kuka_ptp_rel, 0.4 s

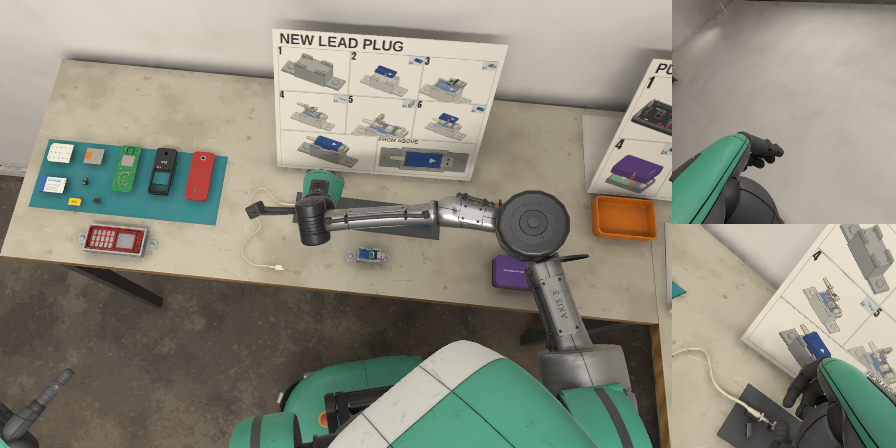R joints 104 1 -108 84 61 -79 103, 528 93 44, 0 -1 -100, 97 -24 0, 6, tips 17 32 106, 18 62 108, 6 44 74, -10 40 66, -22 39 60. L joints -39 12 74 121 143 -38 -6, 263 548 248, 88 -48 6, -43 -83 -35, 96, tips 15 12 123, 21 -106 124, 4 -106 125, -13 -107 122, -28 -104 102. Torso joints 237. Camera 166 113 1012, 30 -5 -95, -14 -99 1

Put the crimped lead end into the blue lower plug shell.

R: PTP_REL {A1 -0.79, A2 -0.83, A3 -0.31, A4 -1.15, A5 -0.45, A6 0.38, A7 0.08}
R: GRIP(5.9)
L: PTP_REL {A1 0.01, A2 0.05, A3 -0.04, A4 -0.04, A5 -0.02, A6 0.02, A7 0.00}
